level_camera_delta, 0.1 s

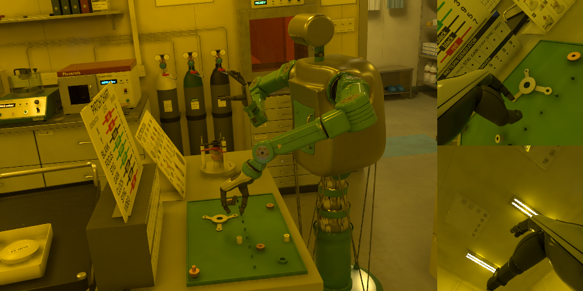R 7 355 1898, -91 -36 -22, 35 -93 8, 96, tips 15 -12 123, 21 106 124, 4 106 125. L 2 630 1260, 0 100 0, 100 0 -7, 14, tips 15 -26 124, 15 -67 125, 7 -43 74. Base. Camera 702, -2 31 95, 100 8 0

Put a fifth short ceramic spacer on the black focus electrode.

R500500500t500500500i500500500m500500500 L503506450500508500499t500500500i500501500m500500500
